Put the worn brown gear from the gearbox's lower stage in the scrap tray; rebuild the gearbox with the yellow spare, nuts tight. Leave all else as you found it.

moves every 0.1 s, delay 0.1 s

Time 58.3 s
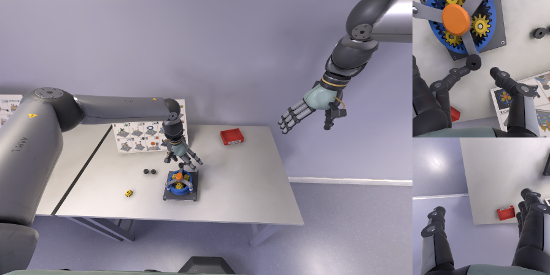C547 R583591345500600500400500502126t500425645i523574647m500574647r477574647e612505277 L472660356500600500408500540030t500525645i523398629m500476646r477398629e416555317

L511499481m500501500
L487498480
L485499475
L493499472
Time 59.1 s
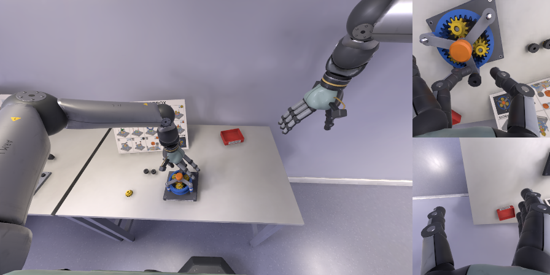C547 R583590346500600500400500502126t500425645i523574647m500574647r477574647e613505277 L464659350500600501408500540030t500525645i523398629m500477646r477398629e408555315

L513499521e524498509
L505498527
L515499511m500505499
L527499490m500505499
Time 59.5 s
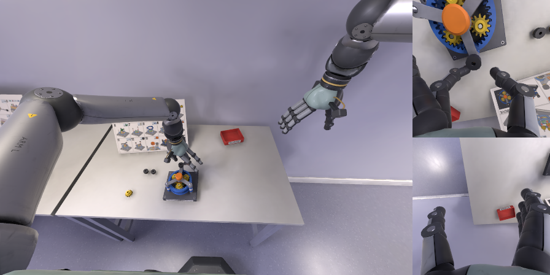C547 R583590346500600500400500502126t500425645i523574647m500574647r477574647e612505277 L470659357500600500408500540031t500525645i523398629m500476647r477398629e416554317

L511499481m500502500
L488499480
L485499475
L496500470m500499500
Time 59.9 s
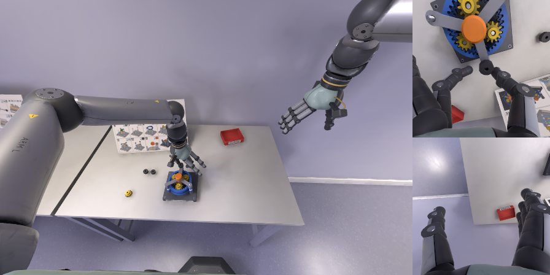C547 R583590345500600500400500502126t500425645i523574647m500574647r477574647e613505276 L470659349500600501408499540032t500527645i523398629m500478647r477398629e412555316

L503499479
hold
hold
hold
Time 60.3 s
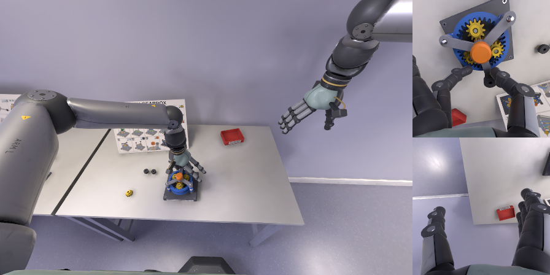C547 R583590346500600500400500502126t500425645i523574647m500574647r477574647e612505277 L471659344500600501408500540030t500525645i523398629m500477647r477398629e411555316

L498500499
hold
hold
L497500498
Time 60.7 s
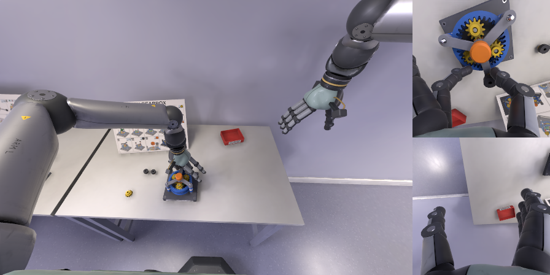C547 R583590345500600500400500502126t500425645i523574647m500574647r477574647e613505277 L471659344500600500408500540030t500525645i523398629m500477647r477398629e411555316

L498500498
hold
hold
L499499499
L494499501
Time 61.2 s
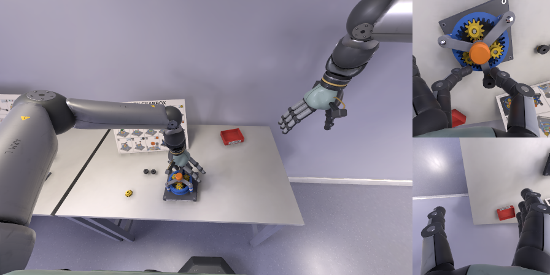C547 R583590345500600500400500502126t500425645i523574647m500574647r477574647e613505277 L471659344500600500408500540030t500525645i523398629m500477647r477398629e410555316

L478499509
L472499515e488496495
L492499516e505497502
L513498517
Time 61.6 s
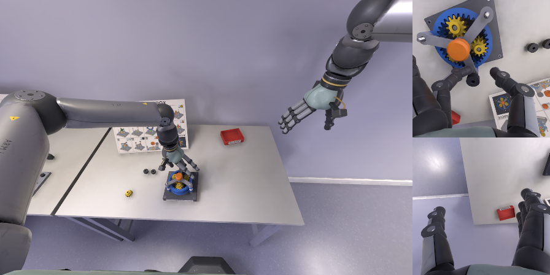C547 R583590345500600500400500502126t500425645i523574647m500574647r477574647e613505277 L464659349500600500408500540030t500525645i523398629m500477647r477398629e408554315

L512498523
L507498525m500504499
L519500507m500507499
L526500488
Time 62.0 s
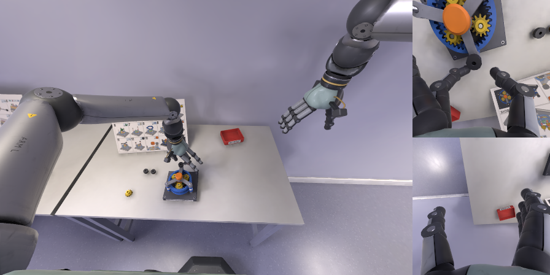C547 R583590346500600500400500502126t500425645i523574647m500574647r477574647e612505277 L470659357500600500408500540031t500525645i523398629m500476647r477398629e416554317

L506499481m500501500
L486498480
L488499473
L493499473e487498497
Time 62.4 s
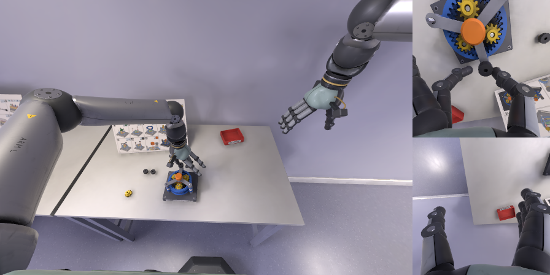C547 R583590345500600500400500502126t500425645i523574647m500574647r477574647e613505276 L470659348500600501408499540032t500527645i523398629m500477647r477398629e412555316

L480499491e484498494
L473499510e485498495
L493500517e503500503
L513500518e521502509
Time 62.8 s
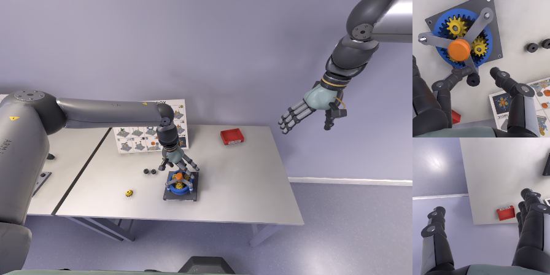C546 R583590346500600500400500502126t500425645i523574647m500574647r477574647e613505277 L464659350500600500408500540030t500525645i523398629m500477646r477398629e408554315

L511499523e522502508
L506498524e518499507
L518499506m500506499
L525499488
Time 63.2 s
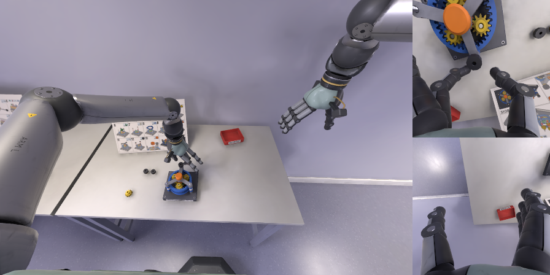C547 R583590345500600500400500502126t500425645i523574647m500574647r477574647e612505277 L470659356500600500408500540031t500525645i523398629m500476647r477398629e416554317

L506499481m500501500
L486499480
L488500473t500499500
L492499474
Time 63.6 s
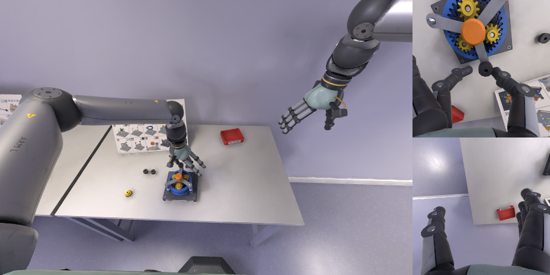C547 R583590345500600500400500502126t500425645i523574647m500574647r477574647e613505276 L470659348500600501408499540032t500527645i523398629m500477647r477398629e412554316

L480499492t500497500
L473499510
L492500516t500499500
L513500517
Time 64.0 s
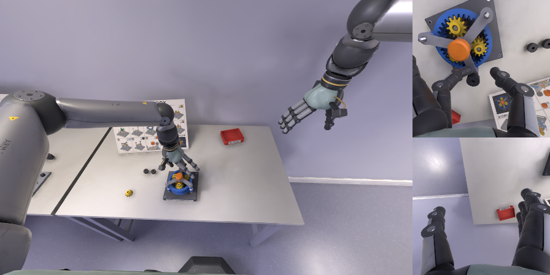C547 R583590346500600500400500502126t500425645i523574647m500574647r477574647e613505277 L464659350500600500408500540029t500525645i523398629m500477647r477398629e408554315

L512499523
L506498525
L518499507m500506499e521498507
L526500488e519500506
